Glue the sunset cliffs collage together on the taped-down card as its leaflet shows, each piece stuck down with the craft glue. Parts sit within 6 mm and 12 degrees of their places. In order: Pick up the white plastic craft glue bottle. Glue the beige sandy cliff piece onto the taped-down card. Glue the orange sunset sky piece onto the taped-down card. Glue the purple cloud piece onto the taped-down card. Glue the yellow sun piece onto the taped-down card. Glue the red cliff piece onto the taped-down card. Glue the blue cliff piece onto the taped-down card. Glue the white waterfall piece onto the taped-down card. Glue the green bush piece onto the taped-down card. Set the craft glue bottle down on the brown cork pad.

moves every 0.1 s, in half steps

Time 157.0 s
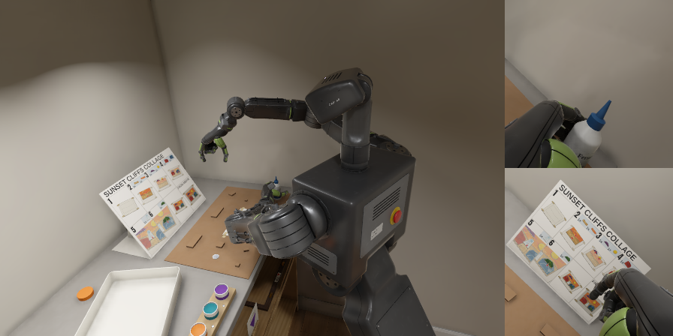C526 R460623523500600500402500520047t515505623i515589624m506543575r490540566l479539559e558586521 L525685561575529560557518420046t515484624i521422625m504423625r488422622l473419609e485648445

hold
L489490487t500509500i500491500m500490500r500491500l500491500
L475484475
L465478467l500494500
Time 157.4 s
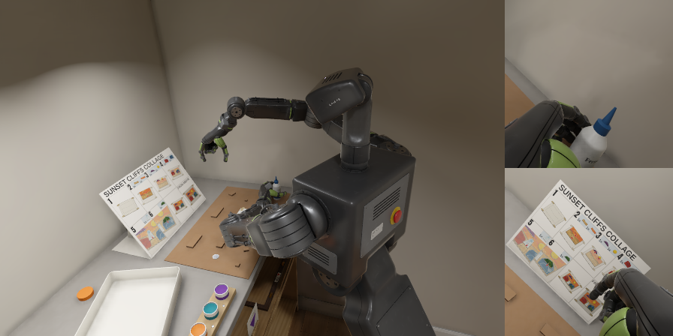C526 R460623523500600500402500520047t515505623i515589624m506543575r490540566l479539559e558586521 L521683558574529560558518420062t515491624i521415625m504414625r488414622l473411609e481649443

R499498496 L466474465
L467470465
L471466468
L472458470502500499500
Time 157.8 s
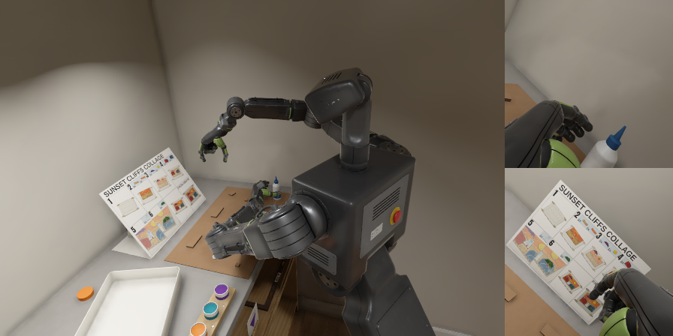C526 R459623523500600500402500520047t515505623i515589624m506543575r490540566l479539559e558586521 L513678552574529560558517420064t515493624i521414625m504413625r488413622l473411609e471651434

L476446471
L474428471
L470416470500502500500
L468412469
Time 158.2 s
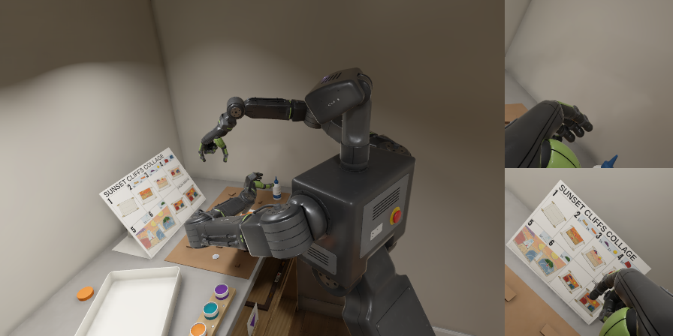C526 R459623523500600500402500520047t515505623i515589624m506543575r490540566l479539559e558586521 L506663546574528561558518421064t515493624i521414625m504413625r488413622l473411609e458638431

L470414470
L477430476
L485450484
L496476491
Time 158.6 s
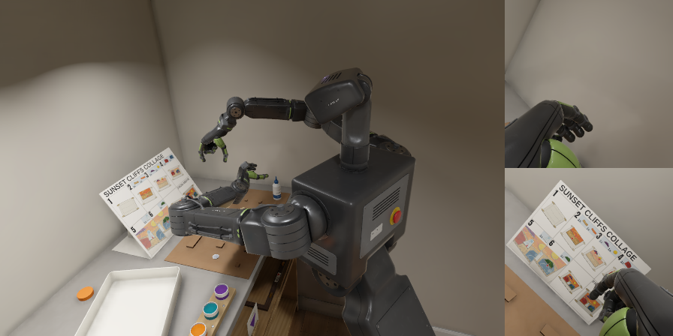C526 R459622523500600500402500520047t515505623i515589624m506543575r490540566l479539559e558586521 L501650542574528560558518420064t515493624i521414625m504413625r488413622l473411609e450623427

L501490496
L502498499
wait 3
L502498499
L502498500
